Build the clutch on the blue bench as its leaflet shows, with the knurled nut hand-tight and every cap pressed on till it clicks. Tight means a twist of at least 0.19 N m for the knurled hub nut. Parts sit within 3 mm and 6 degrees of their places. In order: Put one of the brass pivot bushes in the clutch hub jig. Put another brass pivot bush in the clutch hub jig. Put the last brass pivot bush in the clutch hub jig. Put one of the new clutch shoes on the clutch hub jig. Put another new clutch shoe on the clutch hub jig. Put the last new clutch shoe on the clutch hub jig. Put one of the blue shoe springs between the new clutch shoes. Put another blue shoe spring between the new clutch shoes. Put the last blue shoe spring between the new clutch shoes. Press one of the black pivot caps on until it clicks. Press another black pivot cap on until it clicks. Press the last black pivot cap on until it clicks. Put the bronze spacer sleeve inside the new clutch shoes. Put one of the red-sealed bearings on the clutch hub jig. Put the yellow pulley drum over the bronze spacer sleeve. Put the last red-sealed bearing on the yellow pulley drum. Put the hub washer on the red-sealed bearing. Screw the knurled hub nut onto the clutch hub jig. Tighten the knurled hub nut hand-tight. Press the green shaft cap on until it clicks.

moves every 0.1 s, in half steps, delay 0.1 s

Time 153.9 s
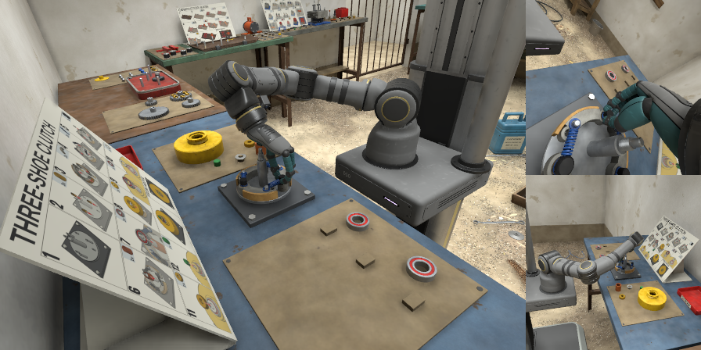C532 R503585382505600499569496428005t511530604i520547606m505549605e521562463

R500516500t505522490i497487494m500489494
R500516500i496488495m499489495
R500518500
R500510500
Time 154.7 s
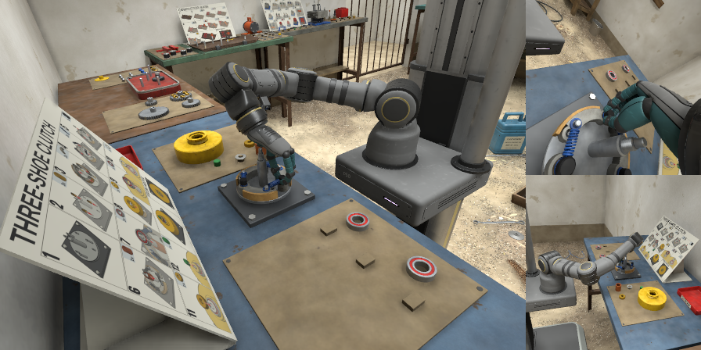C532 R503586382505600499569496428005t511530604i520547606m504548605e521563463

hold
hold
Rt502512496i499493497m500494497
Rt499500500i500499500m500499500
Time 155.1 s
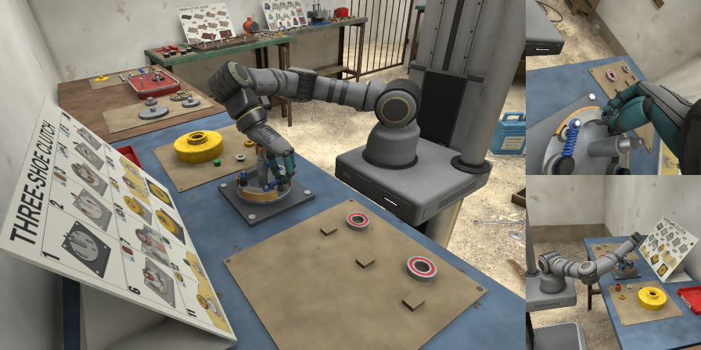C532 R503585382505600499569496428005t512530604i520547606m504548605e521562463

Rt500499500i500501500m500501500
Rt500499500i499502500m500502500
R500494500t500499500i499502500m500502500
R499488501500502500500t500498500i499503500m500503500
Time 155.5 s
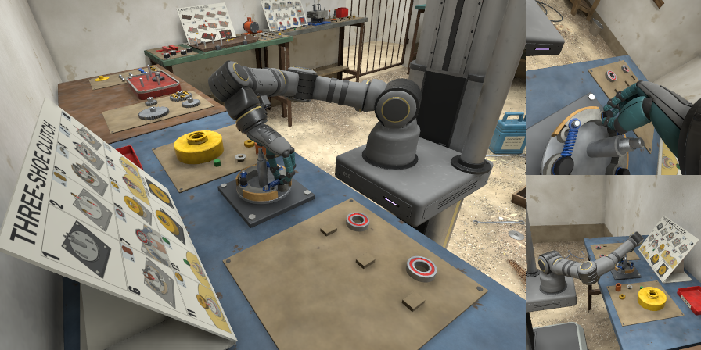C532 R503585382505600499569496428009t511527604i520549606m504550605e521562462

R498472514500508500500t501494500i500509499m500507500
R491460533499518501500t501494500m501505500
R485460565500534503500t501497500i500505499m501504500
R478472598501550501500i500501500e550494595
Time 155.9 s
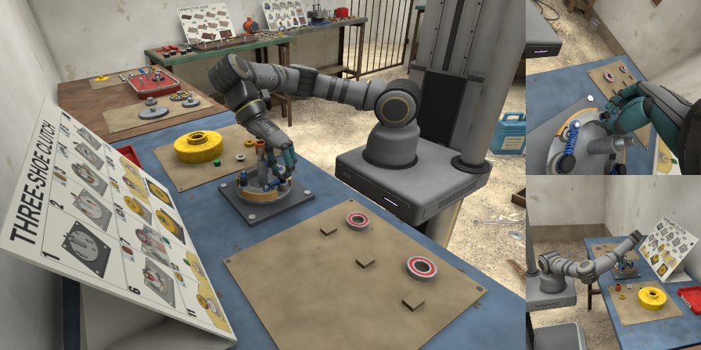C532 R502580386504600498564496423022t512522604i520557605m505556605e524559468

R473484618501564501500e569504613
R471494627501570501500
R471498627503574503500
R471500627503574503500
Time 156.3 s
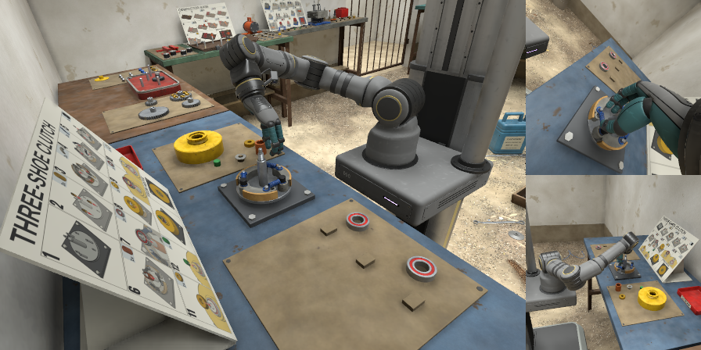C532 R498577403502600498535497406022t512522604i520557605m505557605e533560483

R472502625504570501500e597500573
R473508618504564501500e589502557
R478516595503550500500e569510541
R485522568503536500500
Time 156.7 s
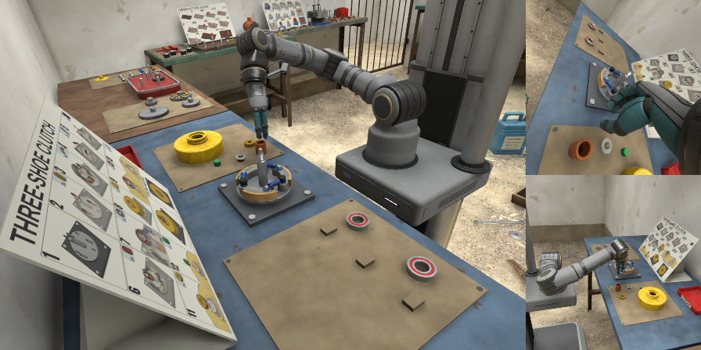C532 R493578426500600499492499400022t512522604i520557605m505557605e550560497

R490520537503520500500
R495514514
hold
R499502499500500500500
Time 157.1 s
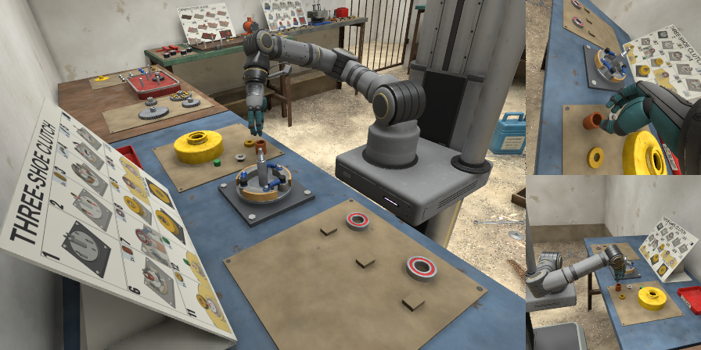C532 R491581435500600500475500403022t512522604i520557605m505557605e557561500

hold
hold
R499516499t501494500i500505500m500506500
R499532499t501493500i500507500m500507500
R499542499i500506500
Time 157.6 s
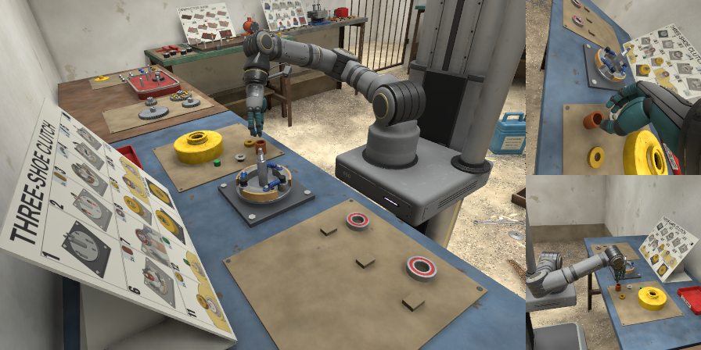C532 R491582435500600500475500403024t512521604i520558605m505558605e557561501

R500540500t500497500
R500530500
R500520500
R499510499
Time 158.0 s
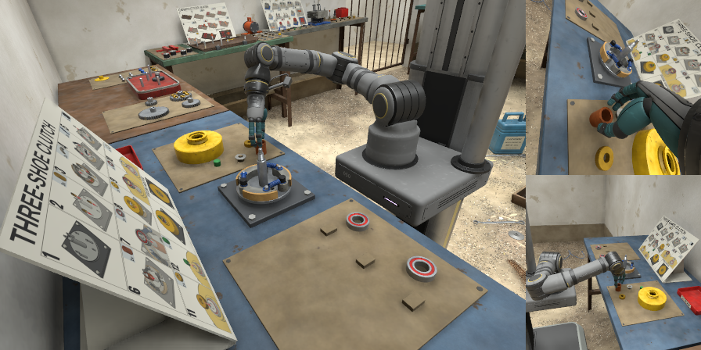C532 R491589435500600500475500403035t513516604i520564605m505564605e558564501

hold
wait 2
Rt500503500i500497500m500497500
Rt500505500i500495500m500495500
Rt500505500i500495500
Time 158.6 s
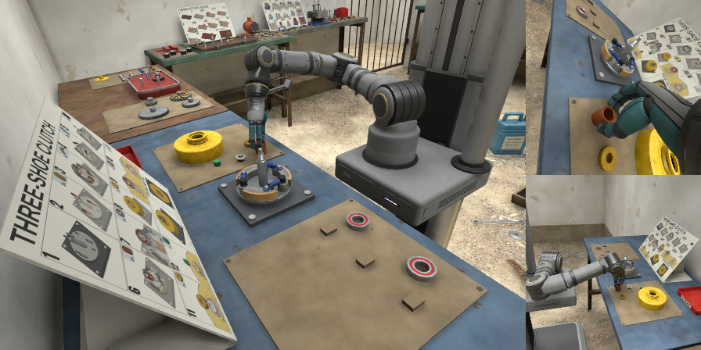C532 R491590435500600500475500403033t513516604i520562605m505562605e558564501

R500502500t500504500i500495500m500495500
Rt500501500i500495500m500495500
Rt500499500i500499500m500498500
Rt500505499i500498499m500499499
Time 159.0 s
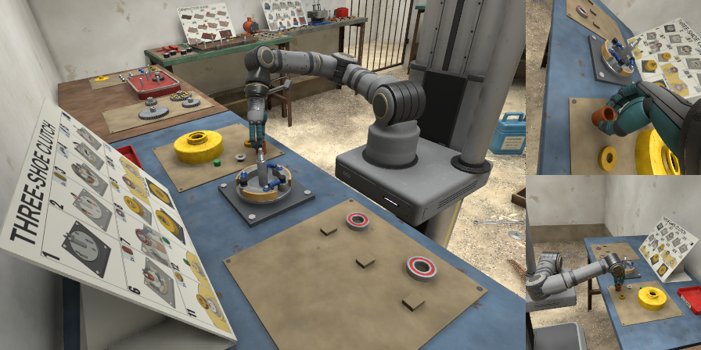C532 R491591435500600500475500403026t513519605i520558606m505558605e558564502

R499500499t501511498i499496499m500498499
Rt501515496i499494498m500495498
R500498497
R500492497t501513497i499493498m500494498
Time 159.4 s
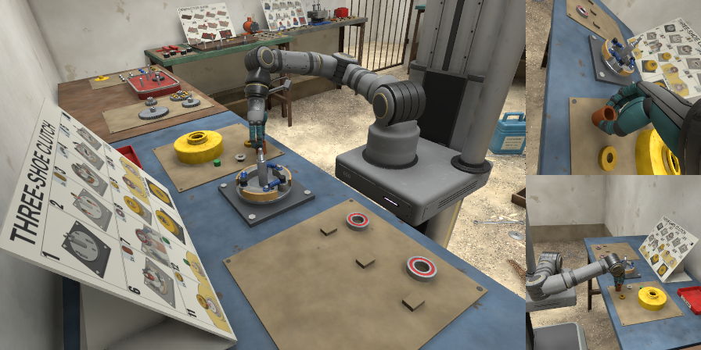C532 R491591435500600500475500403024t513521604i520558605m505557605e558564502

R501472487m500493498
R501448473
R501432443e470462480
R502426419e455456469
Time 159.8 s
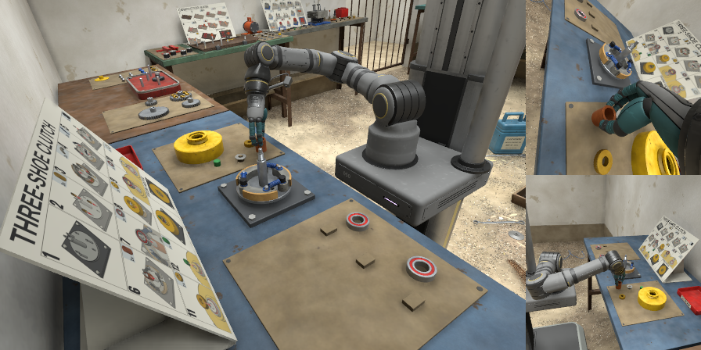C532 R491587433500600500475500403023t513521604i520558605m506557605e557562501

R505426399e448450459
R504428391e448446450
R504430388
R506432387
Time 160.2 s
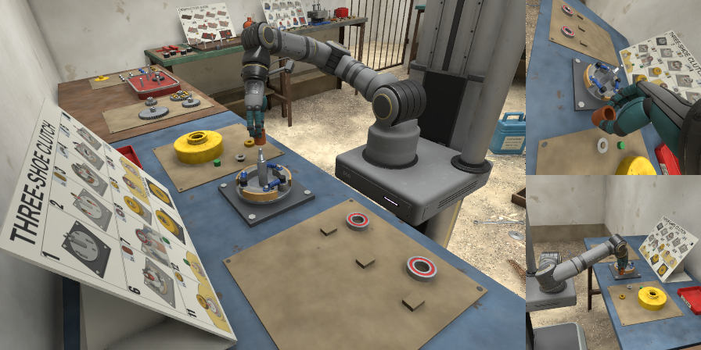C532 R492574417500600501475501403023t513521604i520557605m506557605e548553494

R506436387
R504444391
R503464409
R503484433
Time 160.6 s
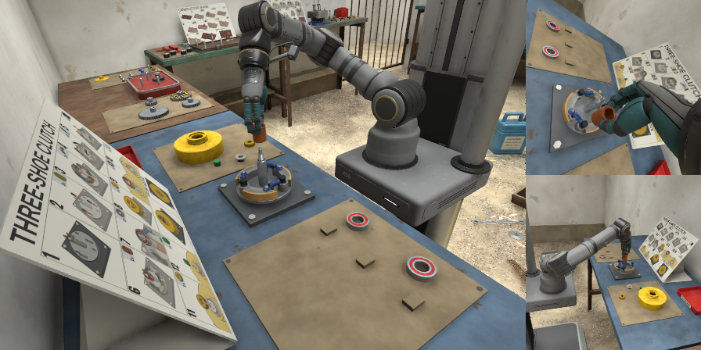C532 R493562397501600501475501403023t513521604i520557605m506557605e540543481

R500498462
R500504483
hold
R500502500
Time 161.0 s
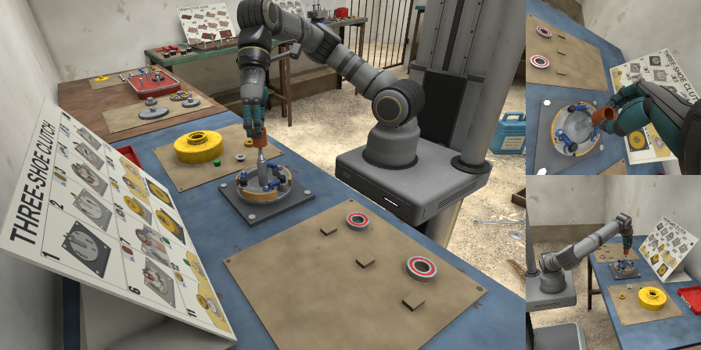C532 R493560388500600500475500403023t513521604i520557605m506557605e537539476

hold
hold
R500518500500500503500e497512509
R500534500499500504500
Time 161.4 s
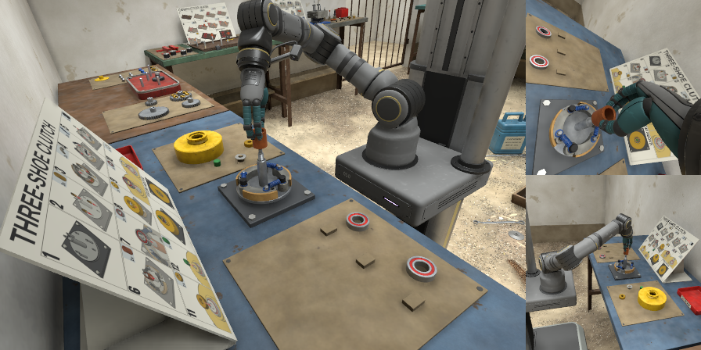C532 R493562388500600500475500403023t513521604i520557605m506557605e537540476

R500540500
R500534500
R500526500
R500524500
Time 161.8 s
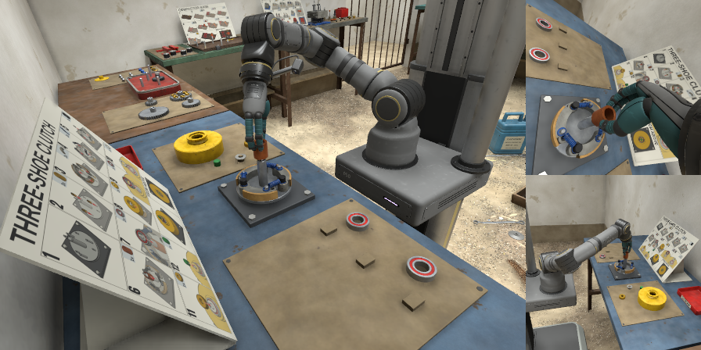C532 R493568388498600499475499403023t513521604i520557605m506557605e537542478

R500530500
R500542500
R500552500
R500556500
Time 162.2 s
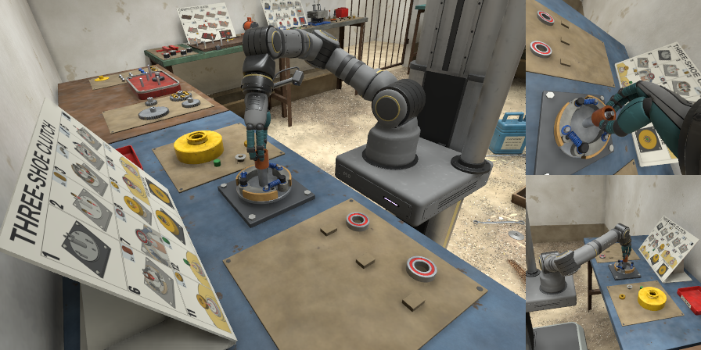C532 R493574388498600499475499403023t513521604i520557605m506557605e537544479

R500550500
R500542500
R497530500e496514504
R499518499
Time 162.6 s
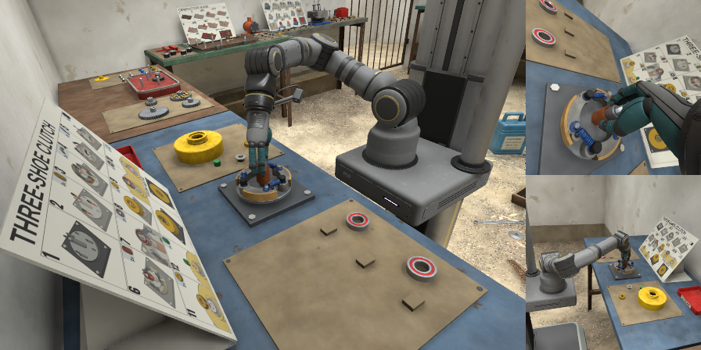C532 R493583388498600500475499403023t513521604i520557605m506557605e537546481

R500508500
hold
hold
hold
R500500500t501507499i500497500m500497499
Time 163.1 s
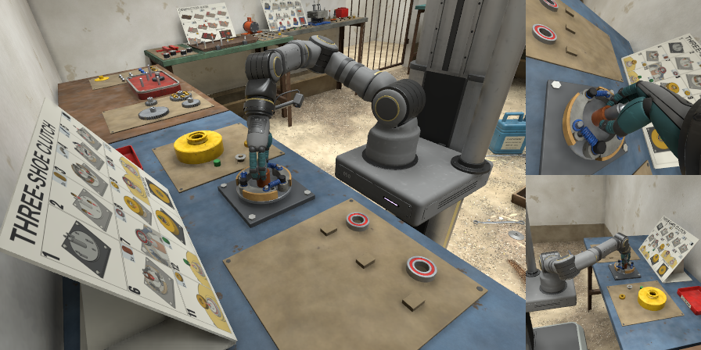C532 R493585388498600499475499403023t513521604i520557605m506557605e537548481

Rt500499500i500499500m500499500
Ri500501500m500501500
R499498499t500499500i500502500m500502500
R500494500t500499500i500503500m500503500
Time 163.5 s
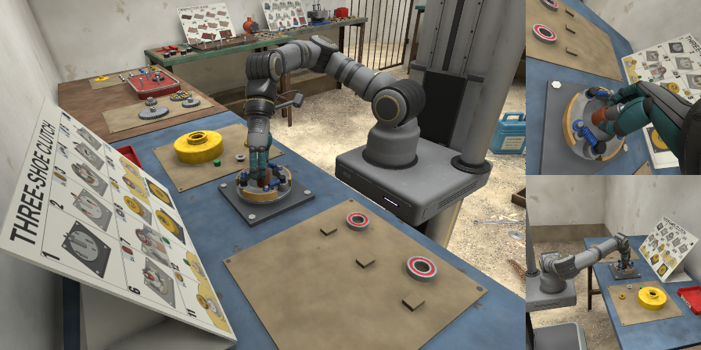C532 R493585388498600499475499403026t513519604i520558605m506558605e537548481

R500486500t500498500i500503500m500503500
R499468501t500496500i500503500m500503500
R497444500m500503500
R499418499
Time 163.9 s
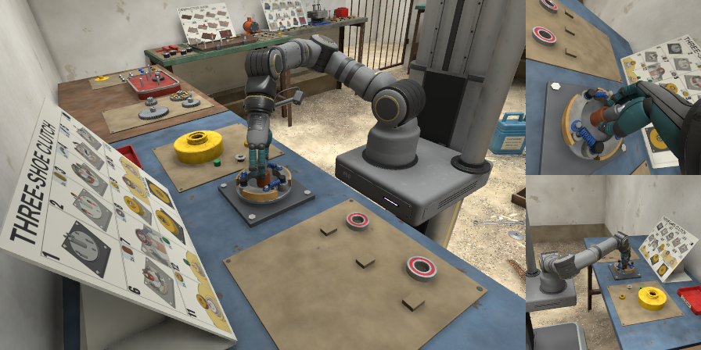C532 R493582388498600499475499403031t513517604i520561605m506561605e537547481

R506406494i500501500e500472480
R535432475e504472482
R565470455e507472484
R586508441501500499500e510472487
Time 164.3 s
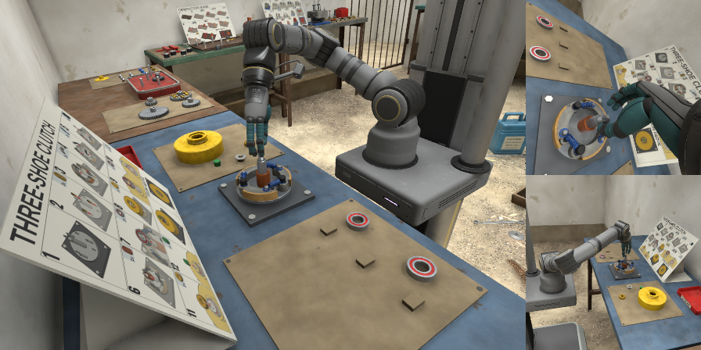C532 R495568387498600499475499403035t513515604i520563605m506563605e537542478

R593526437e508472486
R593536437
R595540435
R593542437
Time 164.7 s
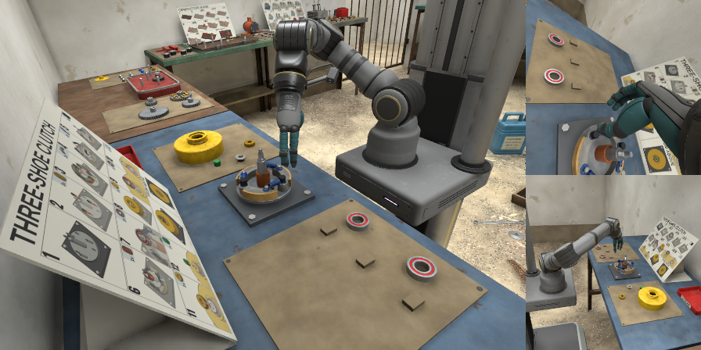C532 R513572374499600500475500403035t513515604i520563605m506563605e540535474

R592542438
R588544440500500497500
R584546444
R564546456
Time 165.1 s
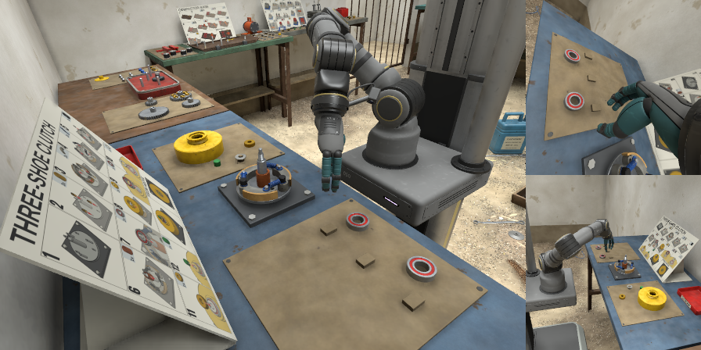C532 R527579365499600500475500403035t513515604i520563605m506563605e541529468

R545540471
R522528485
R508516494e497500494
R501506499499500499500
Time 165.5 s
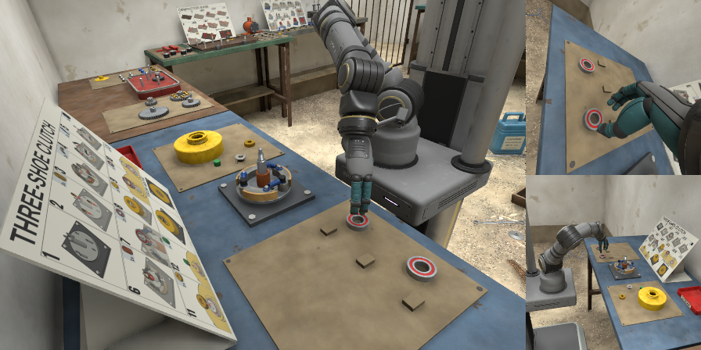C532 R537586358499600501475501403035t513515604i520563605m506563605e543524461

hold
hold
R499516501t500498500i500503500m500503500
R499530501t500494500i500506500m500506500
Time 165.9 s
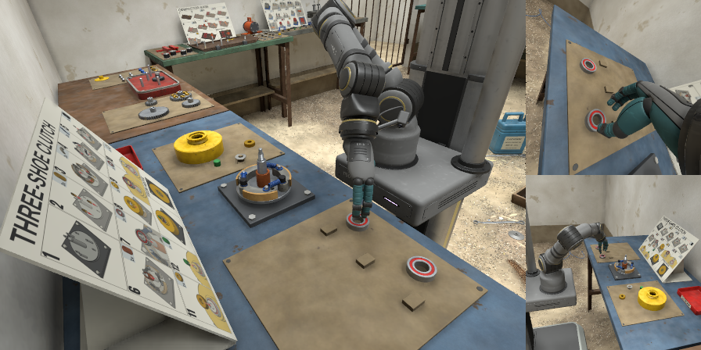C532 R537587358500600500475500403035t513515604i520563605m506563605e542525461

R499540501i500506500
R500540500
R499532499
R500522500
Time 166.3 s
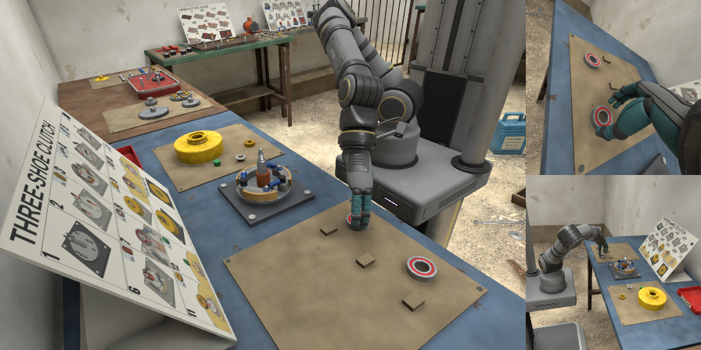C532 R537593358500600500475500403046t512510604i520569605m506569605e543524459

hold
R499504501
hold
hold
